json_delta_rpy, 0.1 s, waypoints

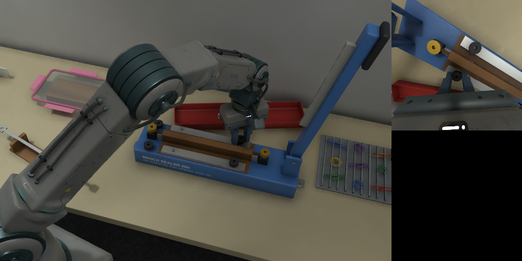R 585 -246 83, 0 -1 -100, -73 68 -1, 24. Base. Camera -138 -466 951, 60 29 -75, 46 -89 2

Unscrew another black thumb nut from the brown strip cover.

{"arm": {"position": {"x": 1.1, "y": -0.2, "z": -0.3}, "rotation": {"roll": 0.4, "pitch": 0.7, "yaw": 51.6}, "grip": 0.00}, "base": {"forward": 0.1, "left": 0.0, "turn_left": 0.0}}
